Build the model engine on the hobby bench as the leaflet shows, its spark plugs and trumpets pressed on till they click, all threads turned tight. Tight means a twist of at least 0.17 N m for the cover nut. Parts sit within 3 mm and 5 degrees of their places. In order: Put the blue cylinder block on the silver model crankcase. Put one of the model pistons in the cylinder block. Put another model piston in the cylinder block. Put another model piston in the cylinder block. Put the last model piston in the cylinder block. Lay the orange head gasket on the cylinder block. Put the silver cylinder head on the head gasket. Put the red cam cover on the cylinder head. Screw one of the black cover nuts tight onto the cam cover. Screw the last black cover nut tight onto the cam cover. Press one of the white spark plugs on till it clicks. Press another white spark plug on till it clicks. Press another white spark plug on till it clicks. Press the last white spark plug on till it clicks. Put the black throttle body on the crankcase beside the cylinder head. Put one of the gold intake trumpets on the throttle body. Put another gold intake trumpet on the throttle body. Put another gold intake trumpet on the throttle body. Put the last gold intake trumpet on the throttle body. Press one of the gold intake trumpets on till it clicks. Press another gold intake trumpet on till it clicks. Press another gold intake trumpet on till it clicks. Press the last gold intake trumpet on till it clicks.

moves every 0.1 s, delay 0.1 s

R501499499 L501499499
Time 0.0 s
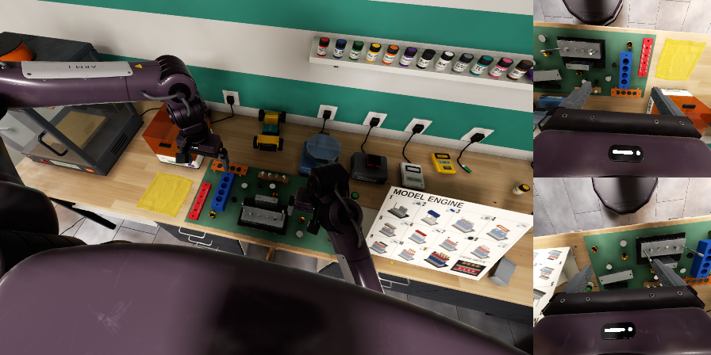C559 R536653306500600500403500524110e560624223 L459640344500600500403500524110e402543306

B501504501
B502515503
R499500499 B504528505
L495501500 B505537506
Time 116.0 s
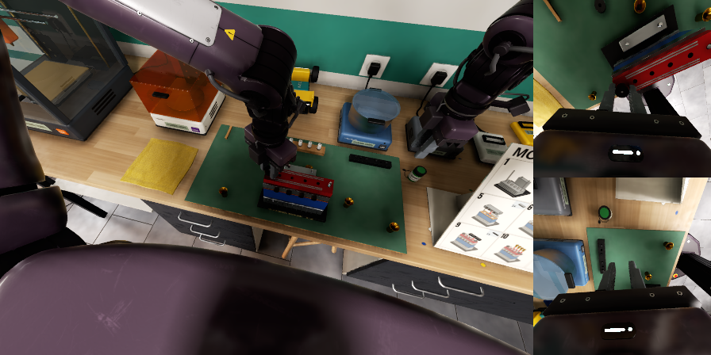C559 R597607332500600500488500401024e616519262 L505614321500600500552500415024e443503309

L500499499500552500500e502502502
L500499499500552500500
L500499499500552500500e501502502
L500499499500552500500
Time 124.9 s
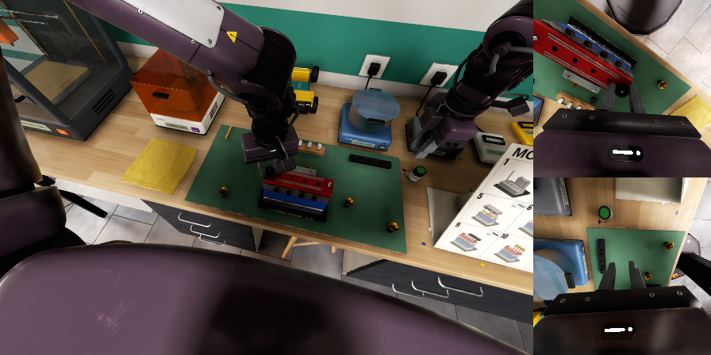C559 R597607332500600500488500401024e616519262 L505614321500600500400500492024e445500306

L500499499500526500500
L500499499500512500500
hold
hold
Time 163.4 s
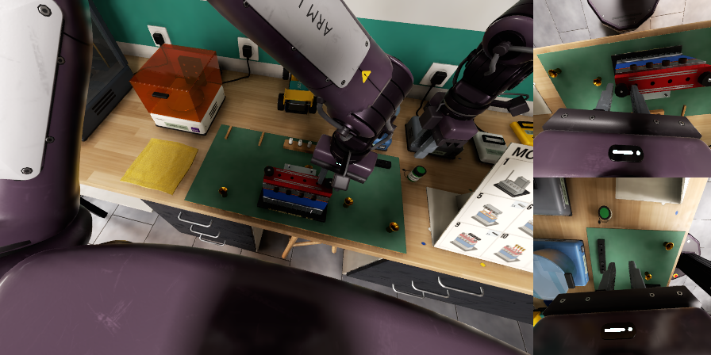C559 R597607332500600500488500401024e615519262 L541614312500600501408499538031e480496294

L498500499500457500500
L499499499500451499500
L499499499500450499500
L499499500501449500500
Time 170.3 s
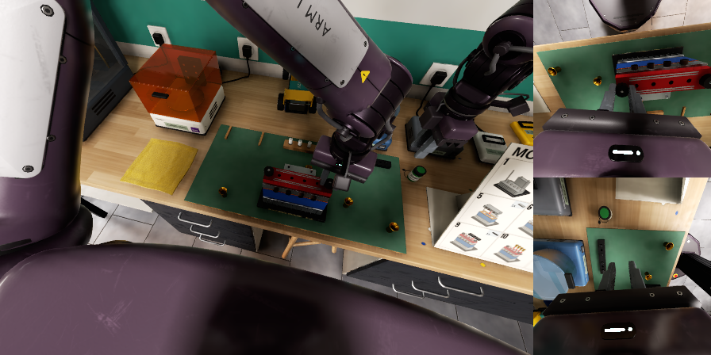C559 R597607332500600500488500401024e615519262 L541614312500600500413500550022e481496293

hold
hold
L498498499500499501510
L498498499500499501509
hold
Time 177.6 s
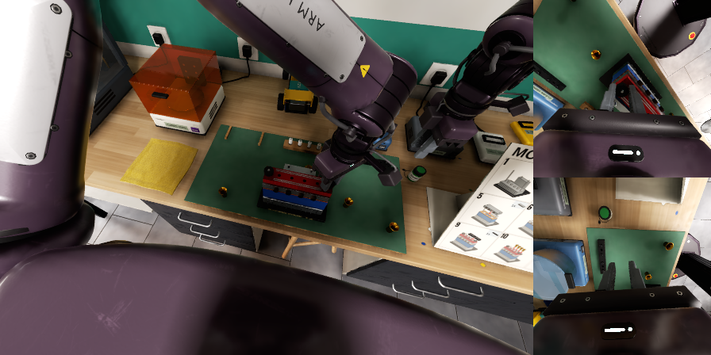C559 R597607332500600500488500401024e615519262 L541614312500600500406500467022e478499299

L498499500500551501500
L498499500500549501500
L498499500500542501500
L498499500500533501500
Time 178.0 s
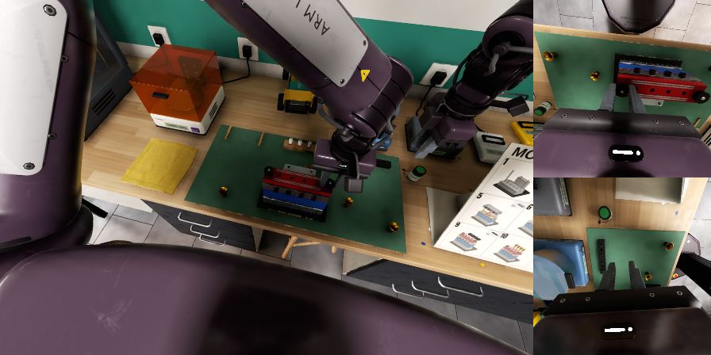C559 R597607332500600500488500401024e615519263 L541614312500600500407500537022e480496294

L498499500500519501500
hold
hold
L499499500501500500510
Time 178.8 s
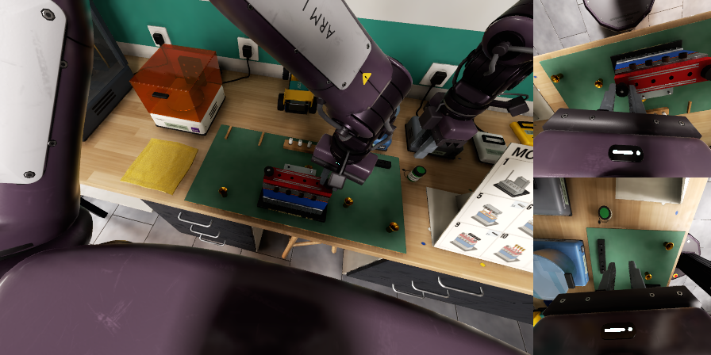C559 R597607332500600500488500401024e615519263 L541614313500600501415499552031e482495292

hold
L498499498500498500500
L498499498500487500500
L499499499500473500500
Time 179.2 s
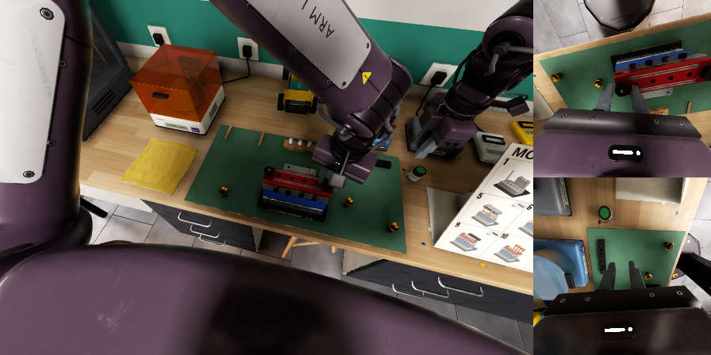C559 R597607332500600500488500401024e615519262 L541614312500600500411500545031e481495292

L499500499500461500500
L499500499501453500500
L499499500501450499500
L499499499500450499500
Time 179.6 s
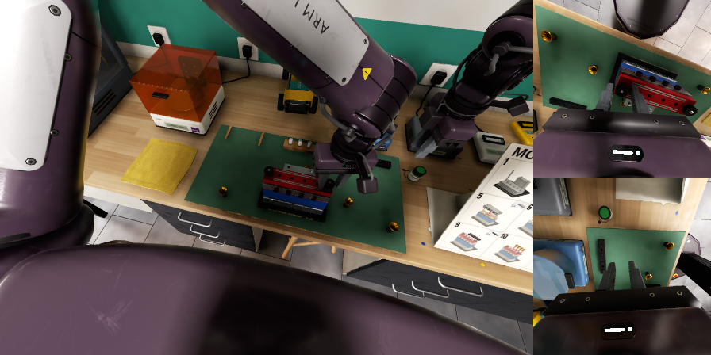C559 R597607332500600500488500401024e615519262 L541614312500600501402500480031e478499299

L499499499500450500500
L499499499500449500500
L499500499501449500500
L498500499501450500500
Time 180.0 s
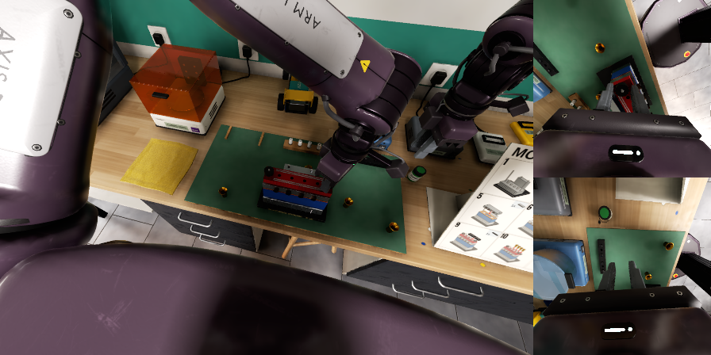C559 R597607332500600500488500401024e615519262 L541614312499600500444500417031e475505305

L499499499500450499500
L499499499500449499500
L499500500501449500500
L499500499501449500500
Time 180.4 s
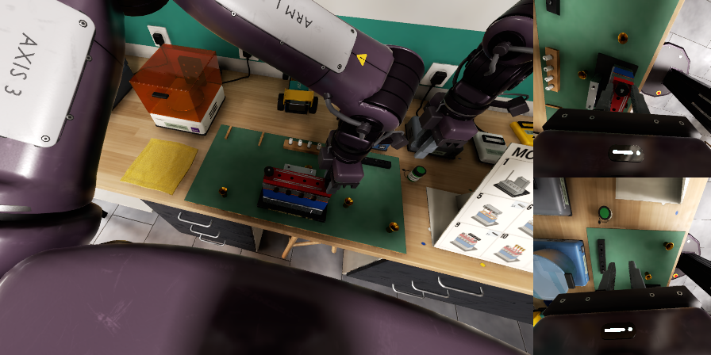C559 R597607332500600500488500401024e616519262 L541614312500600501518501402031e473511310

L499499499500450500500
L499499499500450499500e498513508
L498500499500449499500
L498500499500449500500
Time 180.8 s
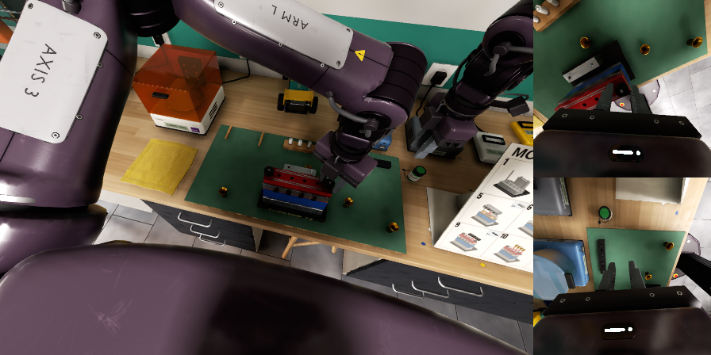C559 R597607332500600500488500401024e615519262 L541614312500600500581500442031e471517315

L499499499500449500500
L500499499501450500500e502502500
L499500499501450500500
L499499499500449500500e502499499
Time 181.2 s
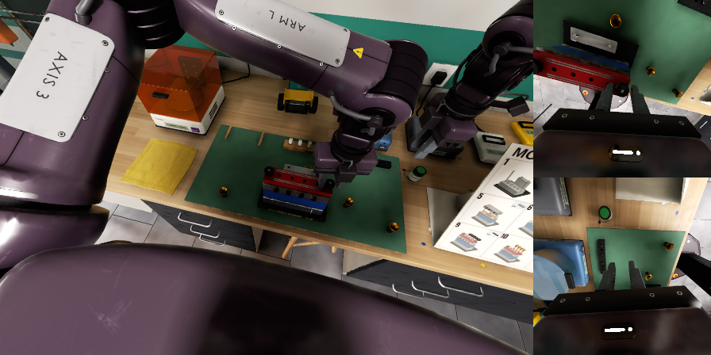C559 R597607332500600500488500401024e615519262 L541614312500600501599500514031e471520316

L499499499500449499500e501500500
L498499499501449500500e501498499
L498500499500449500500e501502500
L499499499500450499500e501499499
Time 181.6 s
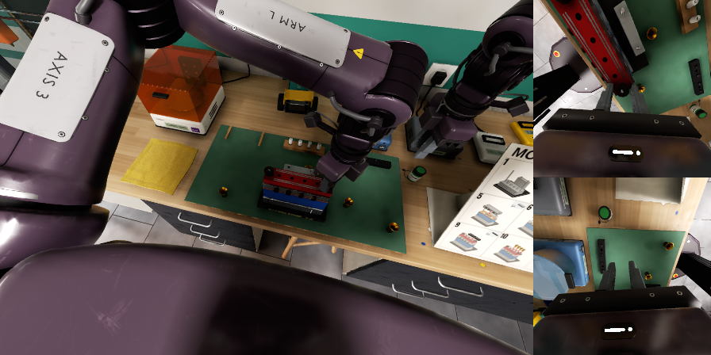C559 R597607332500600500488500401024e615519262 L541614312499600501560500580031e471520316

L499499499500450499500e501503501
L499499499500450500500e502499499
L499500499500457500500
L499499499500467500500e501503501
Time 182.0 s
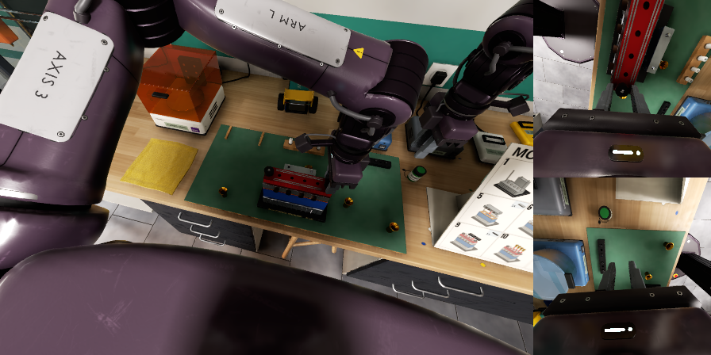C559 R597607332500600500488500401024e615519262 L541614312499600501493499600031e471520316

L499500499500481500500
hold
hold
L498499500500500499484
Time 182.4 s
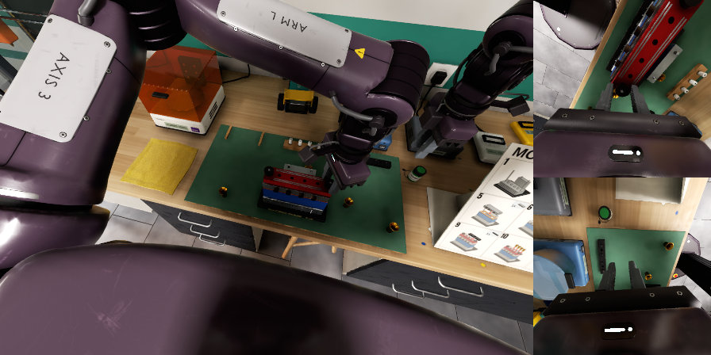C559 R597607332500600500488500401024e615519262 L541614312499600500476499597031e471520316

hold
L499499499
hold
hold
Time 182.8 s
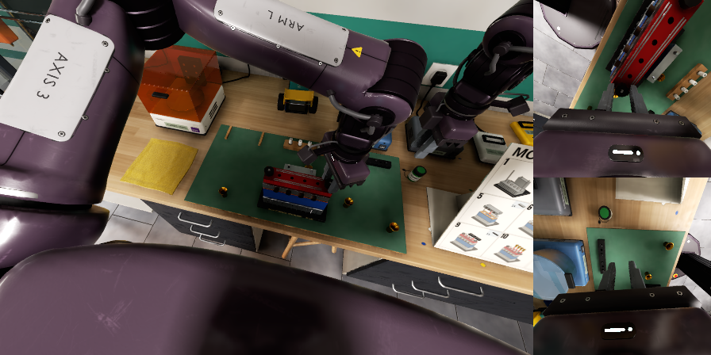C559 R597607332500600500488500401024e615519262 L541614312500600500476500597023e471520316

hold
L499499499500503500500
L499499499500514500500
L499499499500526500490
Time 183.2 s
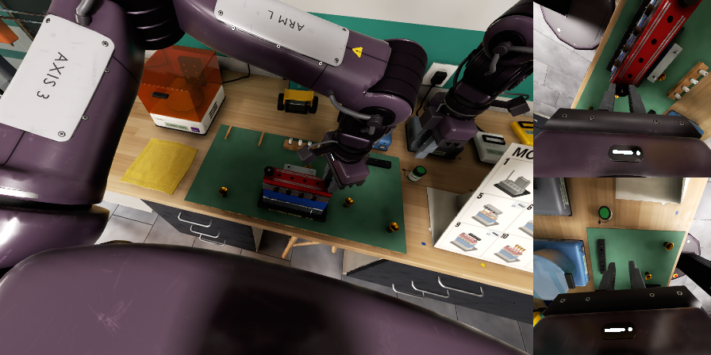C559 R597607332500600500488500401024e615519262 L541614312500600500485500599022e471520316

L499499499500538500500
L499499499500547500500e505487492
L499499499500550500500
L499499499500550500500
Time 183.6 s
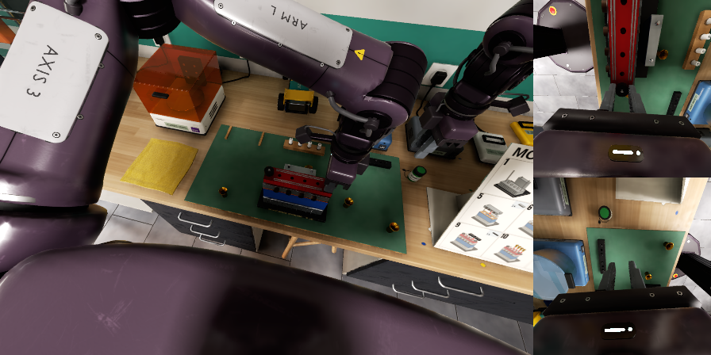C559 R597607332500600500488500401024e616519262 L541614312500600500549500587022e472515313

L499499499500550500500
L499499499500550500500e506486489
L499499499500551500500
L499499499500551500500
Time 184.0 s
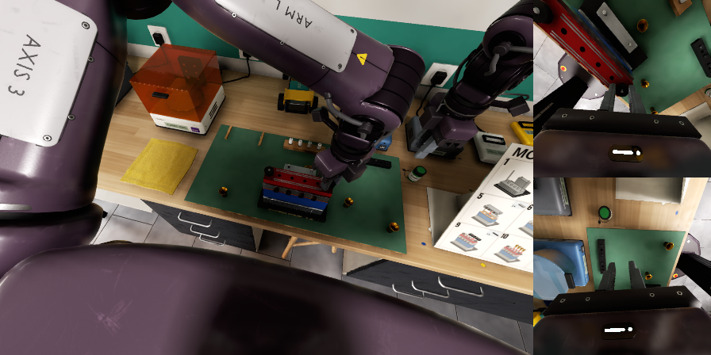C559 R597607332500600500488500401024e616519262 L541614312500600500596500529022e474509309

L498499499500550501500
L498499499500550501500e508487486
L498499499500550501500
L498499499500550501500
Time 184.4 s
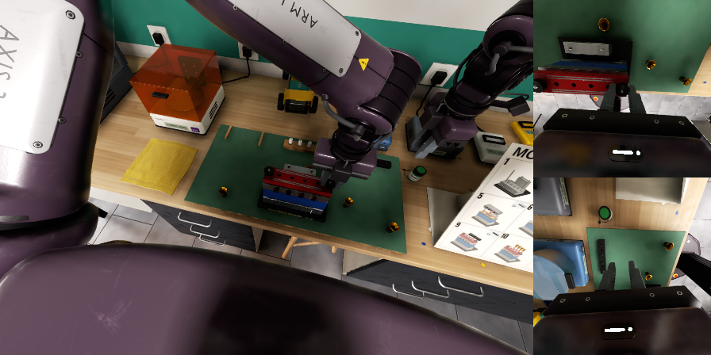C559 R597607332500600500488500401024e615519262 L541614312500600500589500455022e476503303

L498499499500550501500
L498499499500551501500
L498499499500550501500e505496494
L498499499500550501500e503500500
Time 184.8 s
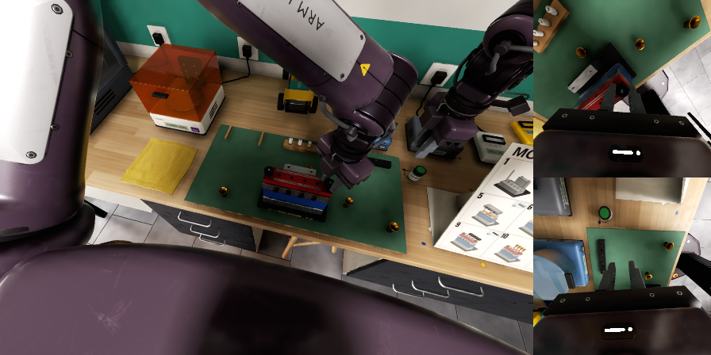C559 R597607332500600500488500401024e615519262 L541614312500600500533500406022e477500299

L498499499500550500500e502501500
L498499499500550500500e503501499
L498499499500550501500e502502500
L498499499500551501500e502502501
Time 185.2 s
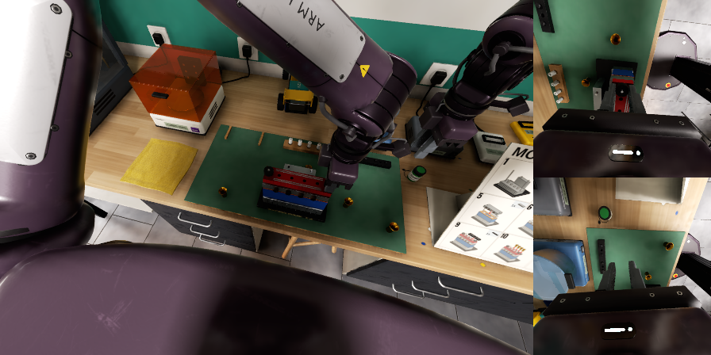C559 R597607332500600500488500401024e615519262 L541614312500600500459500409022e478499299

L498499499500551500500e502501500
L498499500500549500500e502501500
L498499500500543500500e501503502
L498499500500534500500e501503503
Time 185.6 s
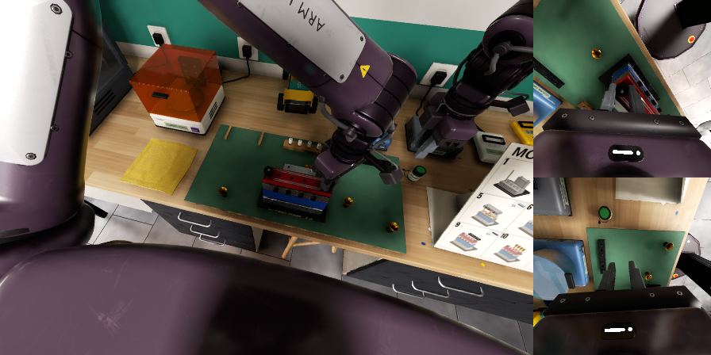C559 R597607332500600500488500401024e615519262 L541614312500600500409500458022e477500299

L498499499500520500500
hold
hold
hold
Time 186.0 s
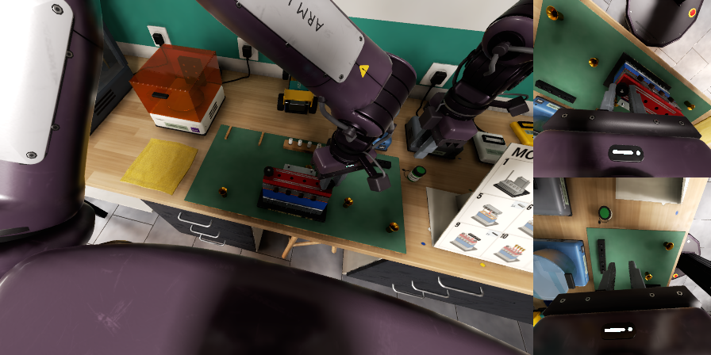C559 R597607332500600500488500401024e615519262 L541614312500600500404500474022e477500299

L498499499500501500510
L498499499500501501509
hold
hold
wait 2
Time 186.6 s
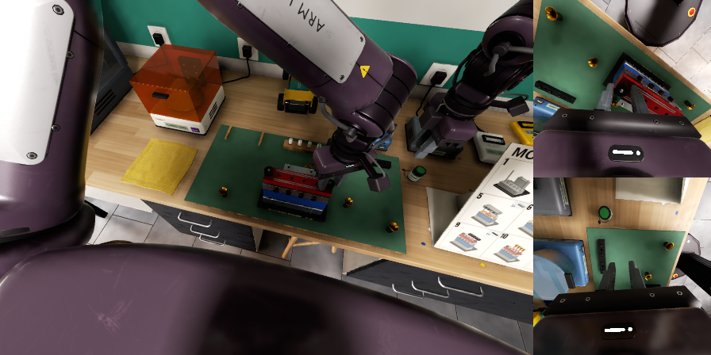C559 R597607332500600500488500401024e615519262 L541614312499600500403500474031e478500299

L500495500
L500487500
L499484500500499499500
L498488500500498499500
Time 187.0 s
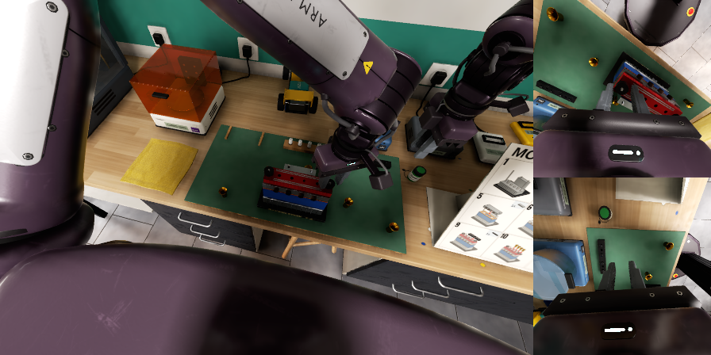C559 R597607332500600500488500401024e615519262 L541610312499600500403500474031e476498298

L497494504500490500493
L496499509500479500500
L494501514500469500500
L493503518500461500500
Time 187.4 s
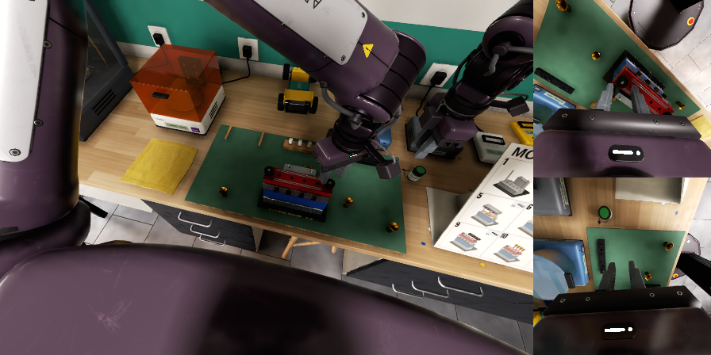C559 R597607332500600500488500401024e615519263 L540609316500600500412500453031e474499301

L492504521500457500500
L492505520500456500500
L492505520501456500500
L492507520501456500500
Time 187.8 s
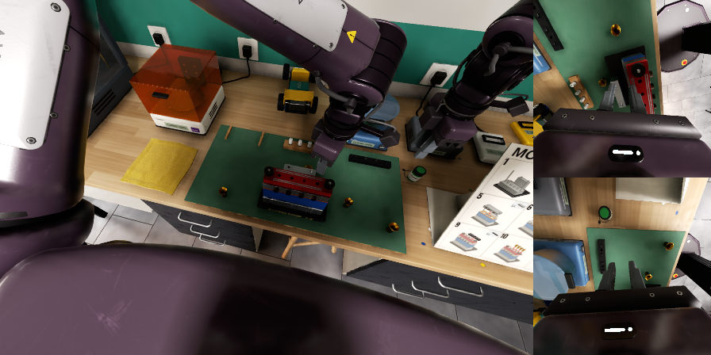C559 R597607332500600500488500401024e615519262 L537611324499600499458499409024e471506308

L492509520500456500500
L492510521500456500500
L492510521501456500500
L492511520501456500500
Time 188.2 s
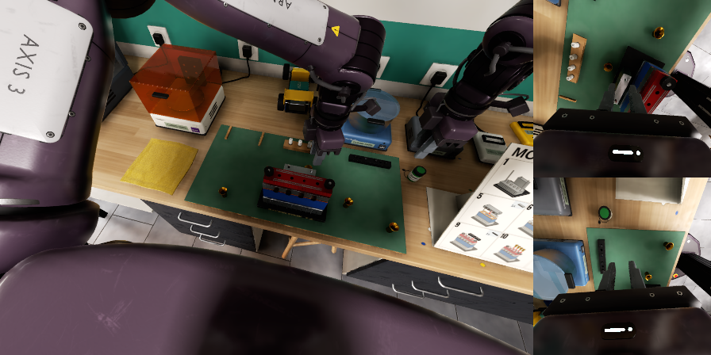C559 R597607332500600500488500401024e615519262 L534615334499600499524499403024e468514314

L492512520501456500500
L492513521501456500500
L492513521500456500500
L492513520500455500500e500520507
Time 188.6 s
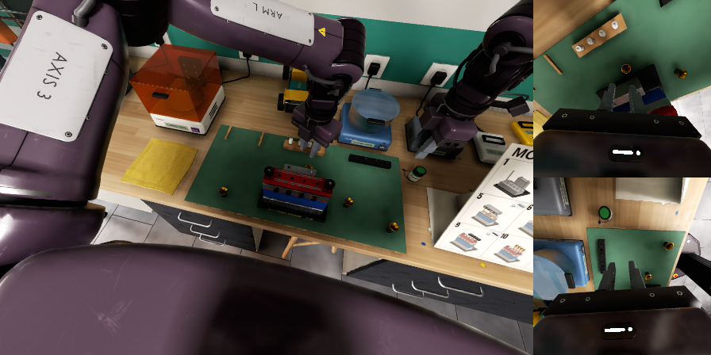C559 R597607332500600500488500401024e616519262 L531621343500600500580500440024e466524319

L492512520501456500500
L492510520501456500500
L492509520501456499500
L492508521500456500500
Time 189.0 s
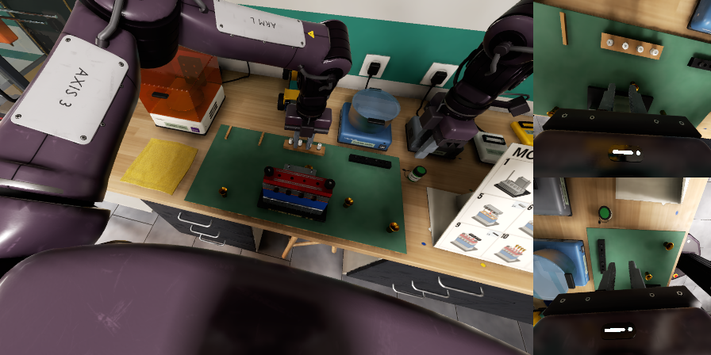C559 R597607332500600500488500401024e616519262 L528626353500600500600500503024e465532321

L492507521500456500500
L493506520501456500500
L492504520501456500500
L492503519500458500500e510509499
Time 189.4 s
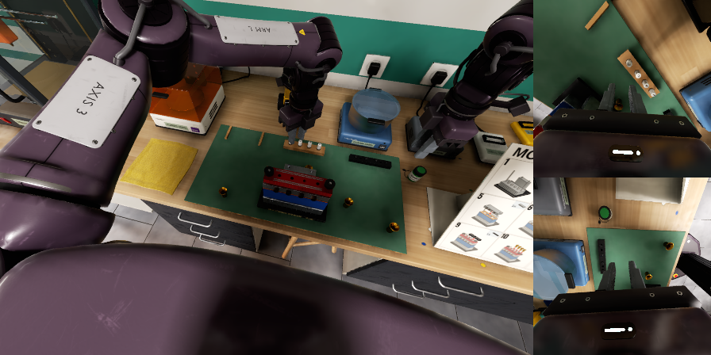C559 R597607332500600500488500401024e616519262 L525629362500600500576500565024e466539322

L493502516500465500500e511505498
L495501511501475500500e510504498
L497501505500485500500
hold
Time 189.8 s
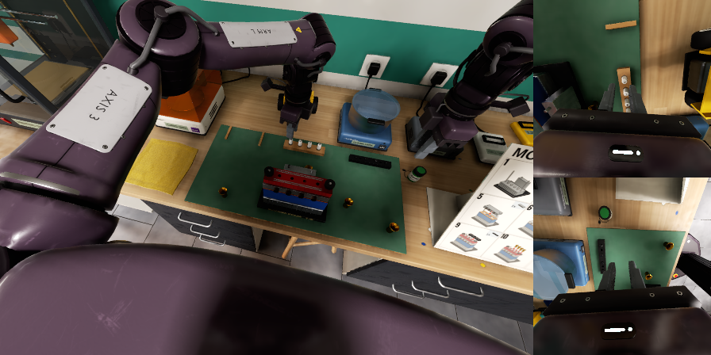C559 R597607332500600500488500401024e616519262 L523630369500600500538500592024e469541322

hold
hold
hold
L499506499
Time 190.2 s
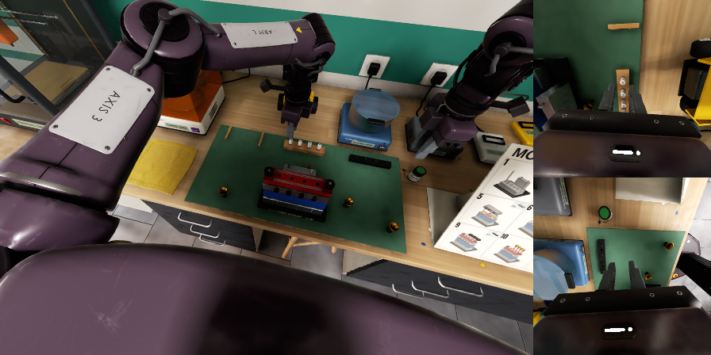C559 R597607332500600500488500401024e616519262 L523630369500600500536500593024e469541322

L499513499501501500500
L499519499
L499520499
L499516499
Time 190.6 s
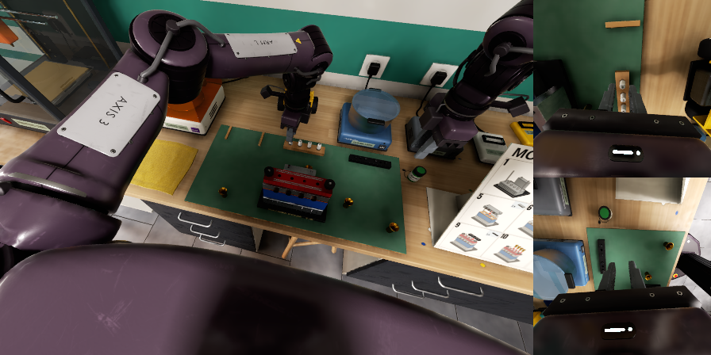C559 R597607332500600500488500401024e616519262 L524638369500600500537500593024e470545322

L499511498
L498507498
L498503499
hold
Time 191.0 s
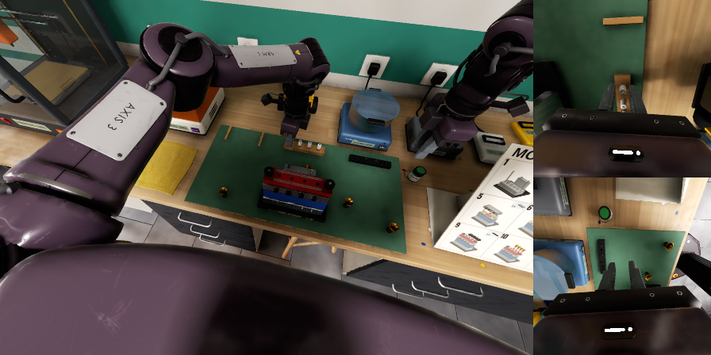C559 R597607332500600500488500401024e616519262 L523642369500600500537500593024e471547322

hold
L499500498500500499476
hold
hold
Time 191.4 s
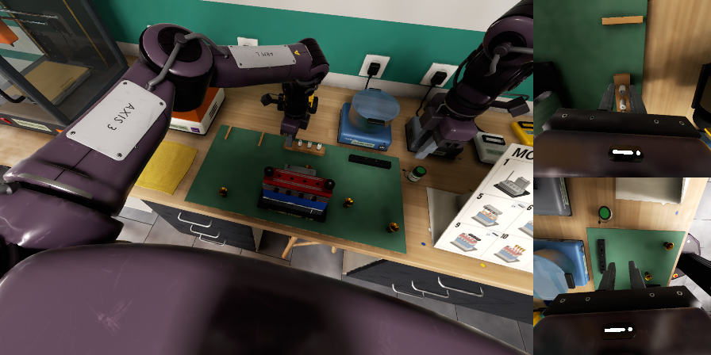C559 R597607332500600500488500401024e616519262 L524642369500600500537500593024e470547322

hold
hold
hold
hold
hold
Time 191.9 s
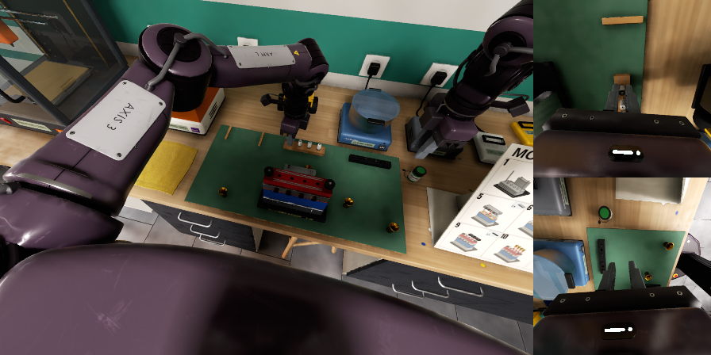C559 R597607332500600500488500401024e616519262 L524642369500600500537500593011e470547322

L499492499
L498484498
L498472496
L497462491
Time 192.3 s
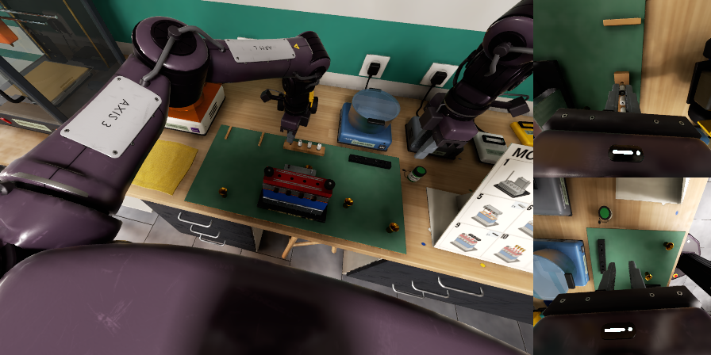C559 R597607332500600500488500401024e616519262 L524635369500600501537499593011e468543322

L494455480500498500500e484462498
L490454465500497500500e475455496
L486455453499496501500e470456492
L485458447499496500500e471459489
